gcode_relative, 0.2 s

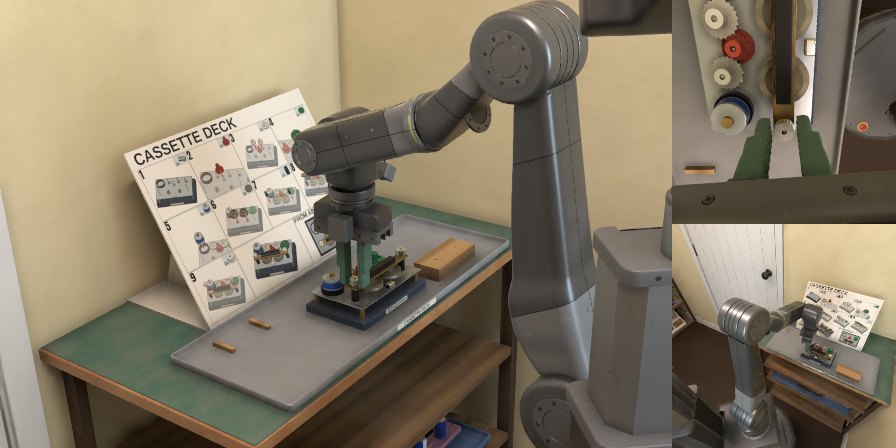R 399 246 879, 0 0 -100, -60 -80 0, 21. Base. Camera -882 353 1531, 91 -6 -40, -8 -100 -4

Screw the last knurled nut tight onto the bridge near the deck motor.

G91 G1 X-0.7 Y-0.7 Z0.3 A-0.2 B-0.4 C22.8 S20.8
